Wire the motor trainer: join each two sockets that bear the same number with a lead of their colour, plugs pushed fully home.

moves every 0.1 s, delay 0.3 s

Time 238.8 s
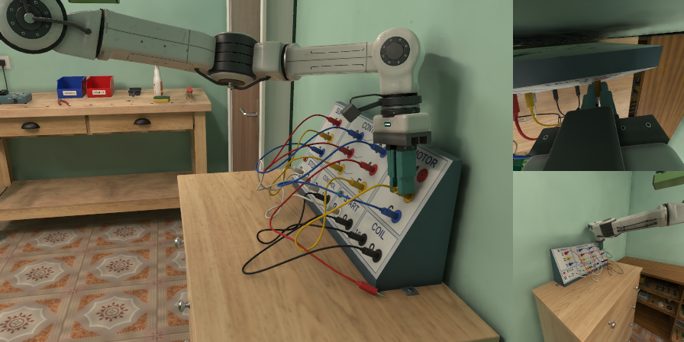C520 R566576427508598480532478408012e491526481

hold
hold
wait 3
R498488502
R496476503501501500500
R490469498504504500500
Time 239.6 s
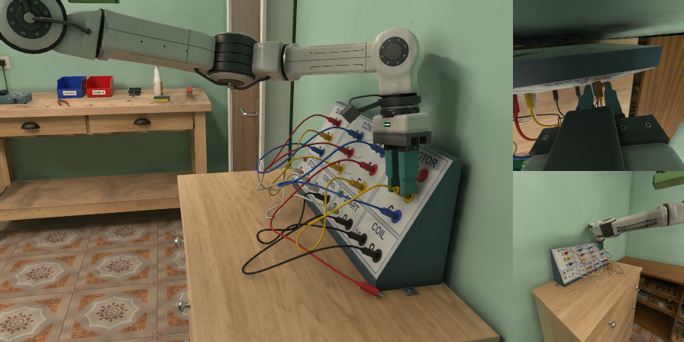C520 R567576427509598480532478408024e491526481

R482470489507508500500
R478480482509512499500e504482497
R478493479511514498494
R480501478512514497500
R481502480511514497500
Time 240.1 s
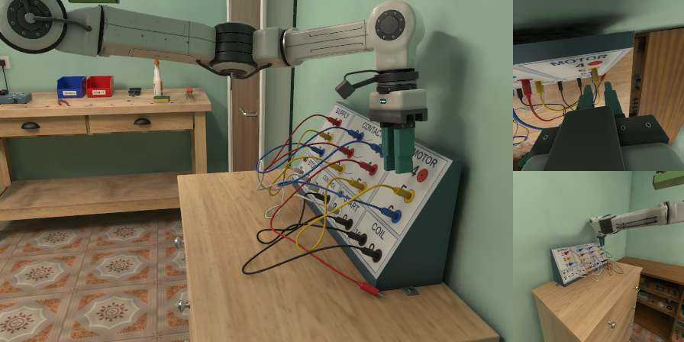C520 R561563425508599486524485404024e492518482

R481504482511515496500
R481506484511515495500
R481508485511514495500
R482509487510514495500
R482510489510514494500e502496494
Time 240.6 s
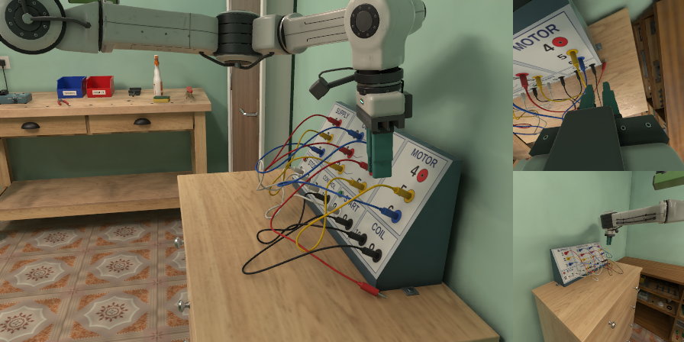C520 R552563415512599503500503400018e494515477

R482512490510514493500e502495494
R481515490509515493500e502496494
R481517491509515493500e501501496
R481520492509514492500e501504495
R483524493508513492500e501506494
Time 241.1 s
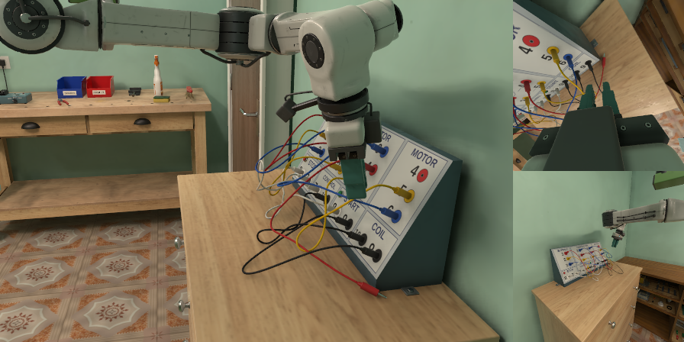C520 R542569408526595517475524406018e495513474

R490526496506511493500e501506495
R498523499504508495500
R502517501
R503511502
R503506502500500500500
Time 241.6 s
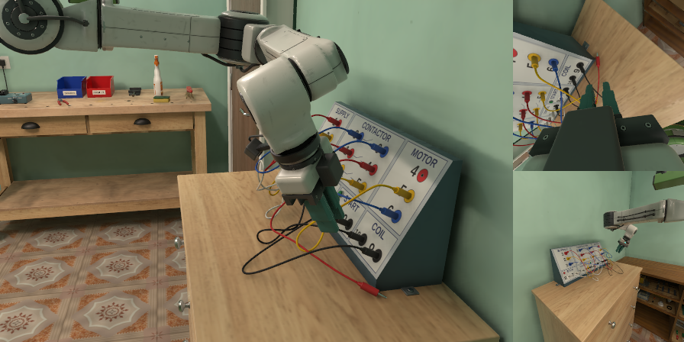C520 R533581404544587523458542420018e496515471

R502504501
hold
hold
hold
R505508502
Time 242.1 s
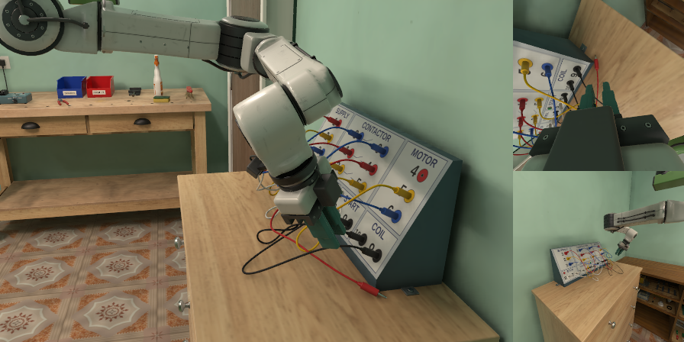C520 R535587404547585523456545422018e495518471

R511517505
R517526508
R520532509499501500500
R521535510e496517501
R520534510e497515498
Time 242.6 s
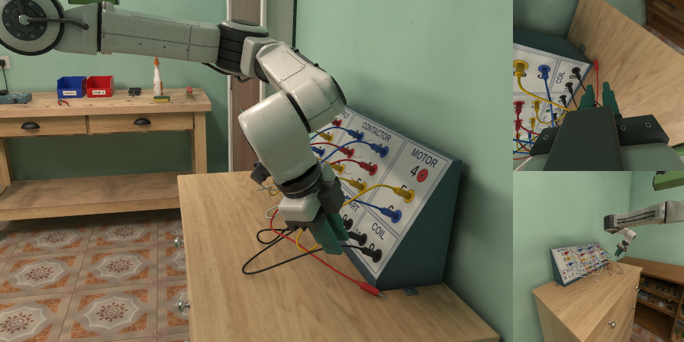C520 R537591405547585523456545422018e495520471

R516527507e498513496
R511521505
R507512503
R504508502
R505505498
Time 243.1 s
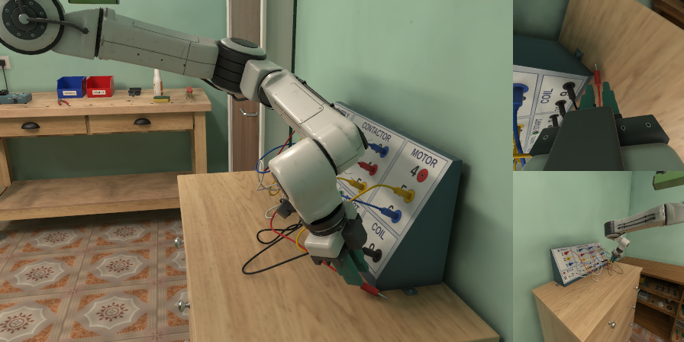C520 R548608410547586522455544422018e493528471

R505504496
R503501497
hold
hold
R500500499500500500482
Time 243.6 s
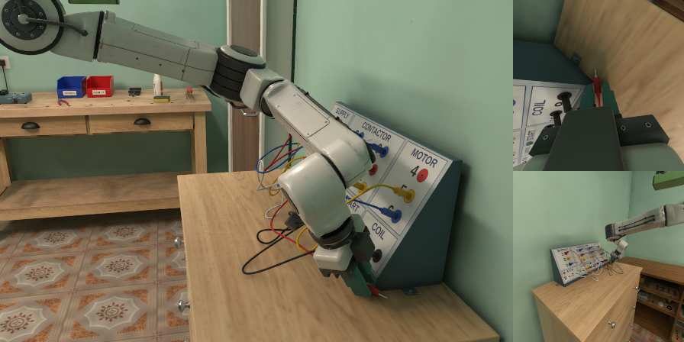C520 R551613410547586522455544422018e493532468

hold
hold
hold
hold
hold
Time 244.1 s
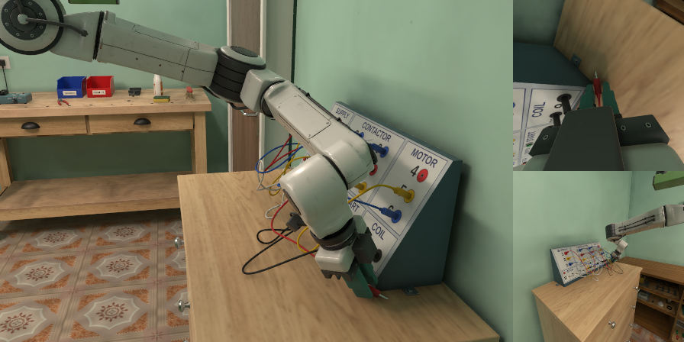C520 R551613410547586522455544422018e493532468

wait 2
R494490498499498500500
R489479496498496502500
R485467493496493504500e503484504
R484459493494489506500e503482505
R486455494493487507500e502484506
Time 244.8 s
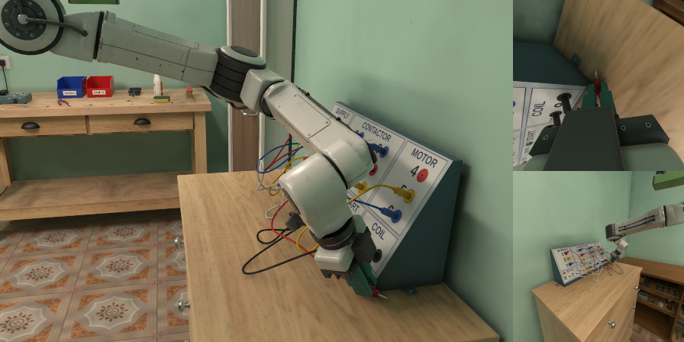C520 R550612410547586522456544422012e493531469

R491457497492486507500e502485505
R497460500491486507500e501486507
R501462502491486506500e500488508
R504464504490486506500e499490509
R505465504490486505500
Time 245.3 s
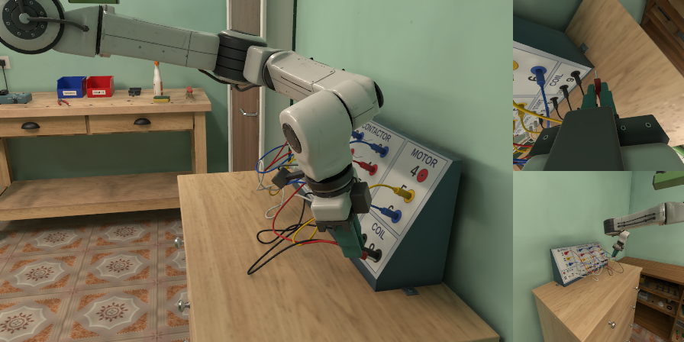C520 R543591407534592519469530410012e494523472

R506465505490486504500
R506465505490487504500
R507464506490487504500
R509465507490486503500e498489509
R515471514489486502500e497491512
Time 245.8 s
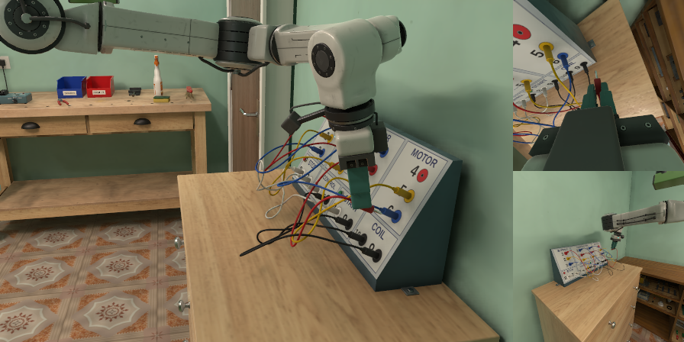C520 R545569409520598507494508400012e494516477

R521477522489486502500
R527485528489486501500
R529494530490487500500
R524512524492491500500
R516525516495494500500
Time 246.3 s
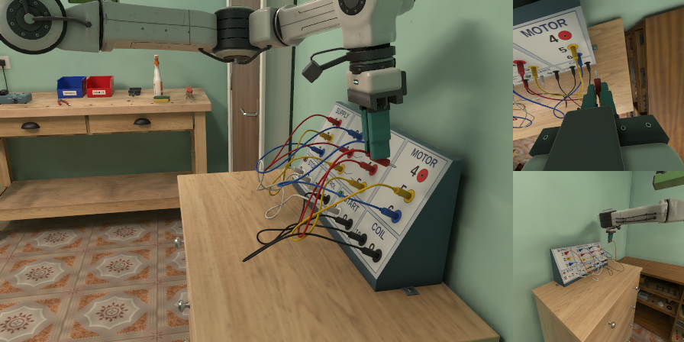C520 R552554415515599493517490402012e492513482

R511524507
R508515503
R506508501
R504504501
R503501500
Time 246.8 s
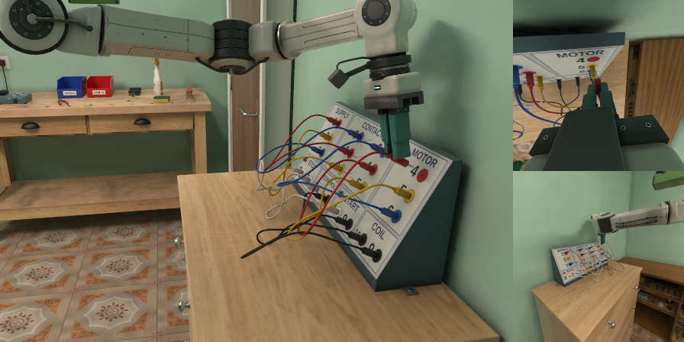C520 R563560426516597483532478408012e490520486

R502500500
hold
hold
hold
R502501500
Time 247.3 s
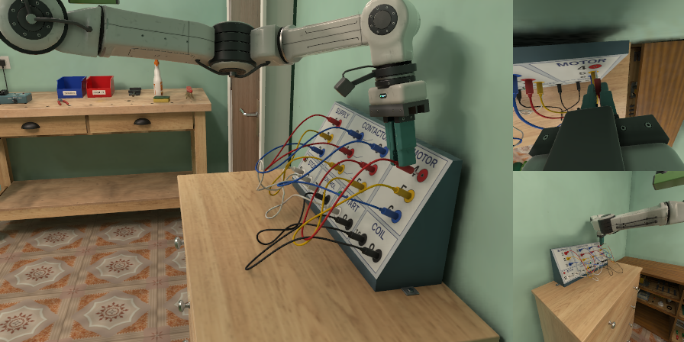C520 R565563427516597483532479408012e490520484

R505502500
R508503500
R511505502e503495494
R514507502e504496491
R515508503
R512506502
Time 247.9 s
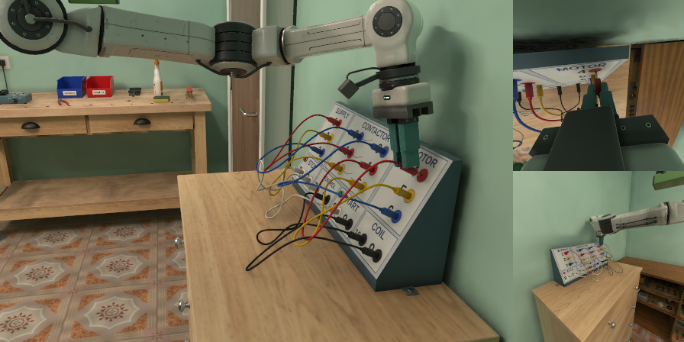C520 R568564427516597483532479408012e491520483

hold
hold
R503502500
R500500499500499497512
hold
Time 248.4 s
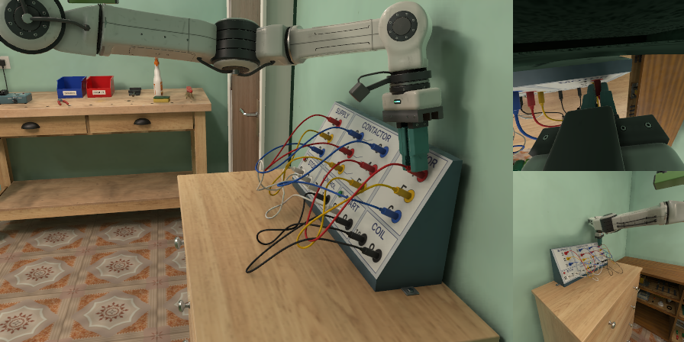C520 R571566428514598483532479408012e492519479

R500500499500500499500
hold
hold
hold
hold
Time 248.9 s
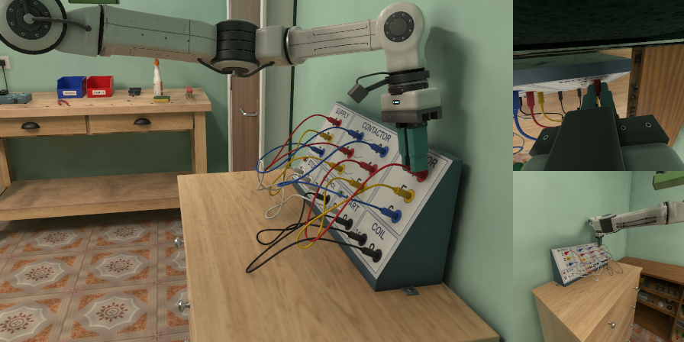C520 R571566428516597483532479408016e492519480

hold
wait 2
R498489502
R494477503
R484467503
R472467501
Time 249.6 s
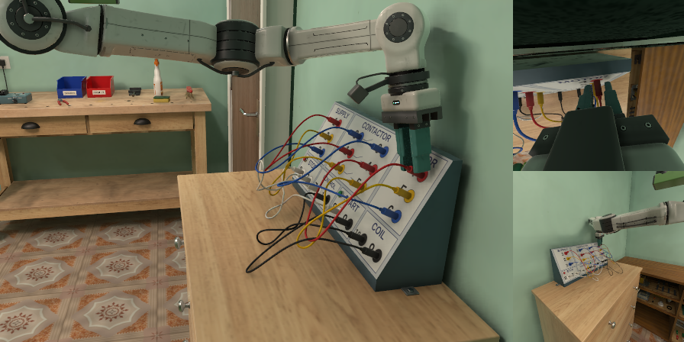C520 R571566428516597483532479408024e492519481

R461478496e489497525
R454492491500500500540e488505524
R450502488500500501540e487511522
R449506487500500501540e489512517
R449507486500500501540e489511516
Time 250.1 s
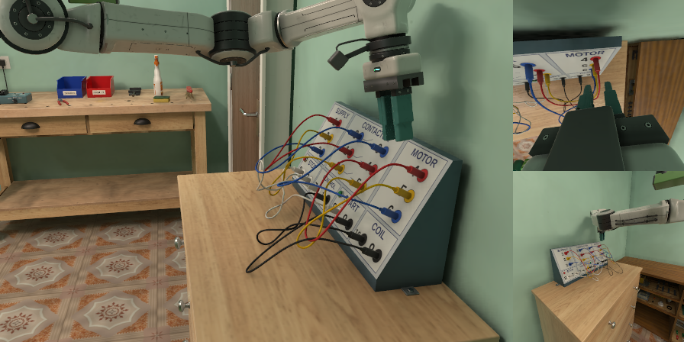C520 R560552428517597483532479408024e489516489

R449507487499500501540
R451506487500501501535
R455506488500501501500
R466505491
R478504495e498503501
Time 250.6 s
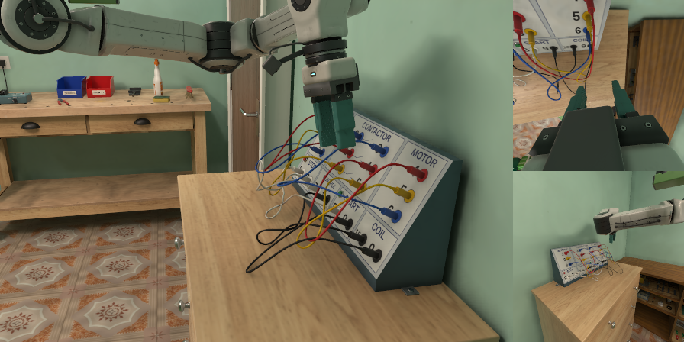C520 R531554420517597483532478408058e482523499

R490502497e500498500
hold
hold
hold
hold
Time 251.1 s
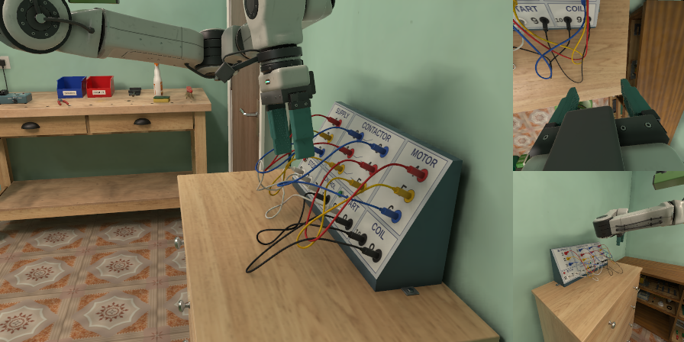C520 R518556417517597483532478408080e481524500

hold
hold
hold
hold
hold
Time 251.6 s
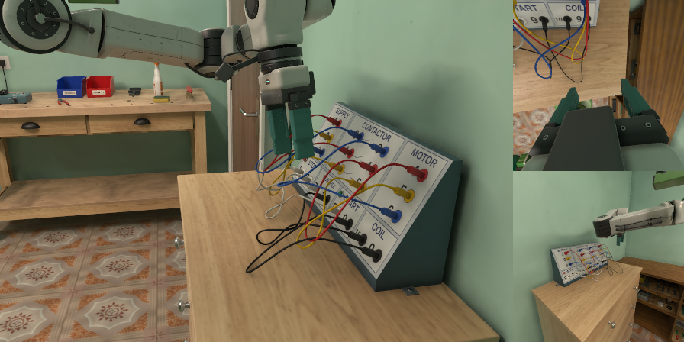C520 R518556417516597483532479408080e481524500

hold
hold
hold
hold
hold
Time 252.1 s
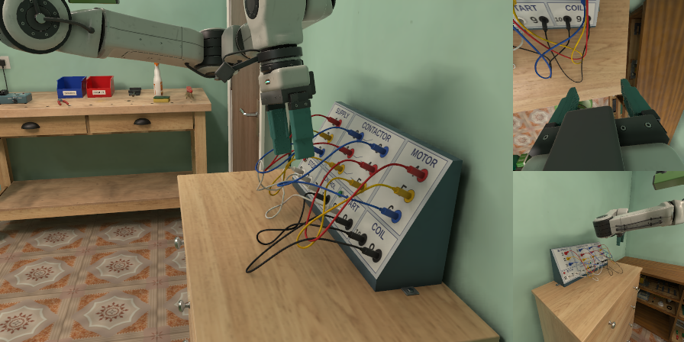C520 R518556417516597483532479408080e481524500

done
